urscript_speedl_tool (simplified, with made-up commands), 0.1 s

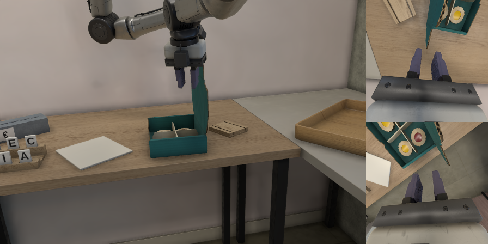R 7 159 805, 5 98 21, 96 1 -27, 24. L 19 152 1099, 3 97 -22, -99 0 -13, 23. Base. Camera 1181, -1 32 95, 100 4 0

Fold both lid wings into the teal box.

right: speedl(in_tool([0.001, 0.129, -0.017, 0.20, 0.05, -1.02]), a=5)
right: rq_move(189)
left: speedl(in_tool([0.000, 0.000, 0.000, 0.00, 0.00, 0.00]), a=5)
left: rq_move(191)
set_base([0.000, 0.000, 0.00])
